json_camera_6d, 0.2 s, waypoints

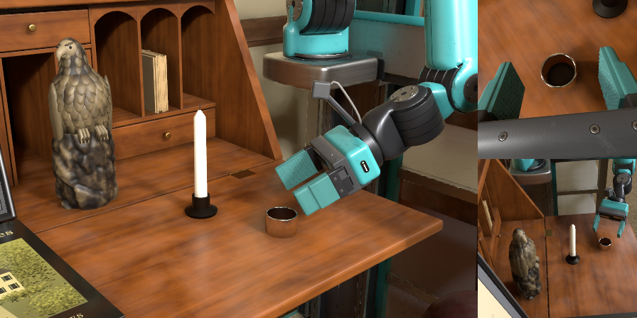R 80 38 800, -85 52 0, -21 -34 92, 77. Camera 375, 1 -94 -34
{"arm": {"position": [0.080, 0.038, 0.800], "rotation": [-0.479, -0.782, -0.400, -0.207, -0.342, 0.917], "gripper": 0.077}}

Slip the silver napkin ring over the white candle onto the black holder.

{"arm": {"position": [0.067, 0.058, 0.802], "rotation": [-0.479, -0.781, -0.400, -0.206, -0.343, 0.917], "gripper": 0.072}}
